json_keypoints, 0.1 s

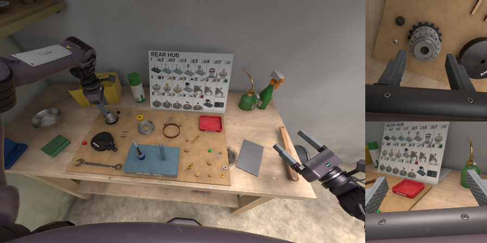R 418 -336 207, 86 52 0, 52 -86 0, 110. L 604 422 121, 0 0 -100, -95 -31 0, 54. Base. Camera 131 5 629, 63 5 -78, 8 -100 0
{"right": {"points": [315.0, -398.2, 206.9, 383.9, -280.4, 207.3, 451.3, -391.6, 206.9]}, "left": {"points": [604.1, 421.7, 240.7, 568.6, 410.2, 120.7, 639.3, 433.4, 120.7]}, "base": [0.0, 0.0, 0.000]}

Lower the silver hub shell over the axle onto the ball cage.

{"right": {"points": [315.1, -398.4, 206.8, 384.0, -280.6, 207.2, 451.4, -391.7, 206.8]}, "left": {"points": [605.1, 422.9, 231.6, 569.5, 411.5, 111.7, 640.2, 434.6, 111.6]}, "base": [-0.1, -0.1, 0.000]}
